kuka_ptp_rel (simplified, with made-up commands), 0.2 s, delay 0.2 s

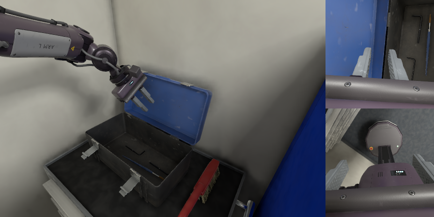R joints 163 6 -125 81 77 108 -50, 306 35 455, 0 0 -100, 0 -100 0, 110. L joints 146 20 110 78 63 24 -65, 485 643 268, 57 7 -82, -64 -59 -49, 28. Torso joints 779. Camera 460 125 556, 13 85 -51, 99 -15 0

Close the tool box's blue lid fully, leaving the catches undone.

R: PTP_REL {A1 -0.01, A2 -0.07, A3 0.02, A4 -0.05, A5 -0.01, A6 -0.02, A7 0.01}
L: PTP_REL {A1 -1.39, A2 -0.48, A3 -0.31, A4 -5.23, A5 -4.79, A6 1.05, A7 1.87}
L: GRIP(80.8)
